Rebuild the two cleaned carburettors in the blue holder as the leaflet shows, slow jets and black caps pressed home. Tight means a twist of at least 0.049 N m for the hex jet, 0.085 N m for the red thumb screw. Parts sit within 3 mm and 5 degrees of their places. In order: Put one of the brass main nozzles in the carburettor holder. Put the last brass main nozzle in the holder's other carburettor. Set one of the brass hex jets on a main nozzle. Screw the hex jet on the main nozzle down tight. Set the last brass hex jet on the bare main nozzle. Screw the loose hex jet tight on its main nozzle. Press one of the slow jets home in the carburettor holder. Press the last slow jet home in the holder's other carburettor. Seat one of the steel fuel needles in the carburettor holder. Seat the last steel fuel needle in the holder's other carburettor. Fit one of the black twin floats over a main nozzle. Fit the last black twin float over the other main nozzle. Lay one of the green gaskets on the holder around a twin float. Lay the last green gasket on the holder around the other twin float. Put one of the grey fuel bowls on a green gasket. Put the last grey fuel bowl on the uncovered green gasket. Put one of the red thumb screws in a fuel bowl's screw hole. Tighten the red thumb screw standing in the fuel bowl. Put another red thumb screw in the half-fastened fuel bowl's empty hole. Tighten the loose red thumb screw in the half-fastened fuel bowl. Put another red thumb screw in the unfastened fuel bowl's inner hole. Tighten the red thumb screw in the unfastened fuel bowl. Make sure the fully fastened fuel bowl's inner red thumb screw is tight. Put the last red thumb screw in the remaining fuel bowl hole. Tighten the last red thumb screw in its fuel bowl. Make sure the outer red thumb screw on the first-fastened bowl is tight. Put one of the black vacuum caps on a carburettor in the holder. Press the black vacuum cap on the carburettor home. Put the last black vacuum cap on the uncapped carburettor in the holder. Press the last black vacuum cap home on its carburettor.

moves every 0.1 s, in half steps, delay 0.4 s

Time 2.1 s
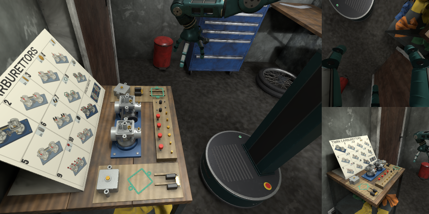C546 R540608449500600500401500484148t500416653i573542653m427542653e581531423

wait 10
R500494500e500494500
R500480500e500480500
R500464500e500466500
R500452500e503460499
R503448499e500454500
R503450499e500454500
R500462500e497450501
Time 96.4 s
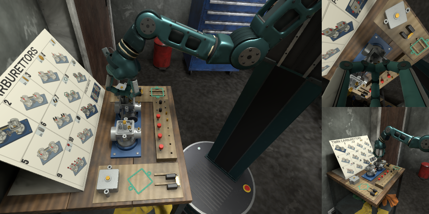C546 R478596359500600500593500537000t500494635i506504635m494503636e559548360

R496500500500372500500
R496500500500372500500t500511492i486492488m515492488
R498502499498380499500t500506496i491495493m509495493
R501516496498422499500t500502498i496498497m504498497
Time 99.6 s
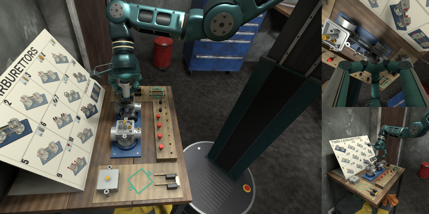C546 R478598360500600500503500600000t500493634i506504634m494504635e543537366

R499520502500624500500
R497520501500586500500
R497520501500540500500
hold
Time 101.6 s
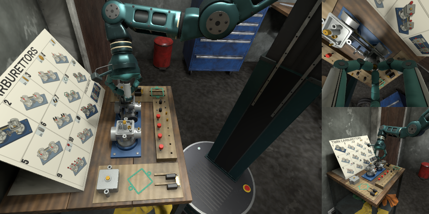C546 R478598360500600500461500592013t500485636i513508636m487507636e535530366

Rt500503500i498499500m502499500
Rt500505500i496498500m504498500
Rt500505500m504498500
Rt500499500i496498500m504498500
Ri496498500m501500500
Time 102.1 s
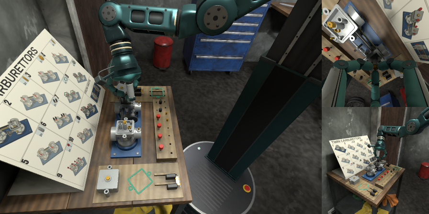C546 R478599359500600500458500591013t500485636i513508636m487507636e535529366

Rt500502499i499499499m502499498
R500502500t500506497i495497495m506496495
Rt500507497i494497495m507496495
R500502500500508500500t500506497i493496495m508496495
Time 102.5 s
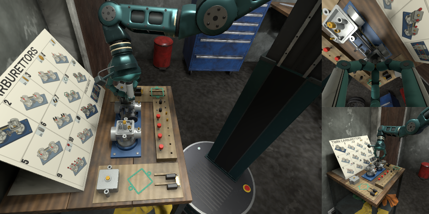C546 R478599359500600500458500591006t500488637i509505637m490506637e535529366

R500502500500550500500t500506496i493496494m508495494
R500502500500594500500i492496494m509495493
R500502500500620500500t500507495i491495493m510494492
R500502500500626500500t500509494i490494492m512494491
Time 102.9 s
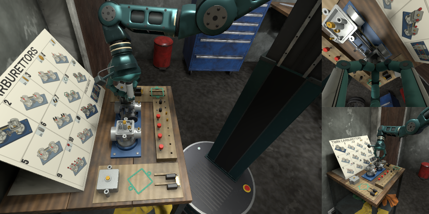C546 R478599359500600500458500591004t500489636i509505636m491505636e535530366

R500502500500628500500i489494491m512493490
R500504500499626502500
R500504500501626503500m512494491
R500502500501618503500
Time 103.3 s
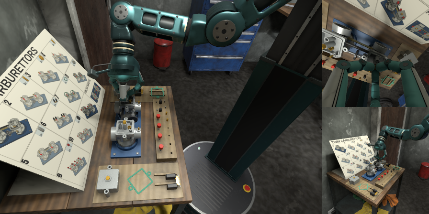C546 R478599360501600500520499598005t500489636i509505636m491505636e548541365

R498502499499578502500
R498504499499534502500
hold
hold
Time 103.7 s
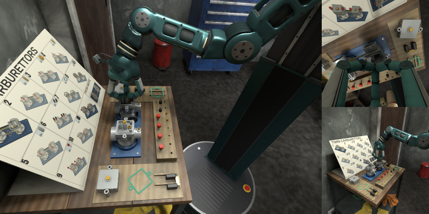C546 R478599359501600500588499548005t500489636i509505636m491505636e559548360

Rt500507495i491496494m509495493
Rt500502498i497498498m503498498
Rt500499500i501500500m499500500
Rt500498500i501501500
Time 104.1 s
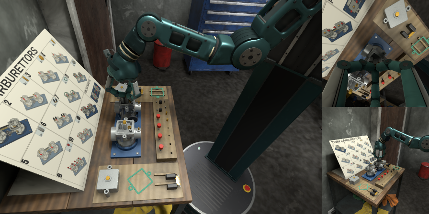C546 R478599359499600500597501525005t500489636i509505636m491505636e561549359

Rt500497500i502501500m498501500
Rt500497500i503502500m497501500
Rt500496500i505503500m495503500
Ri504502501
Rm498501500
hold
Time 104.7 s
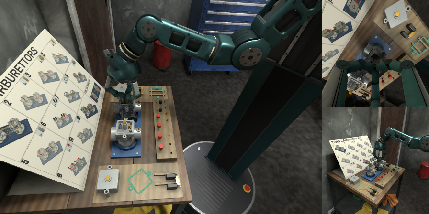C546 R478599359500600500597500525008t500487636i510506636m489506636e561549359

R500498500
R500494500
R500488500
R500486500
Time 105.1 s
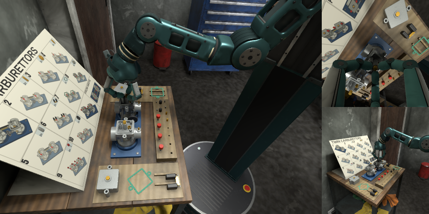C546 R478599359500600500597500525017t500483636i514508636m485508636e561549359

R500486500
R500490500
hold
hold
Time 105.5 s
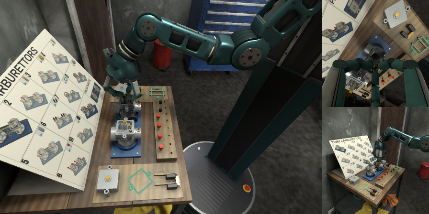C546 R478597359500600500597500525017t500483636i514508636m485508636e561549359

hold
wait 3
R500490500t500501500i499499499m501500500
R504482500500498500500t500503499i496498498m503498498
R519488497500484500500t500501500i499499500m501500500
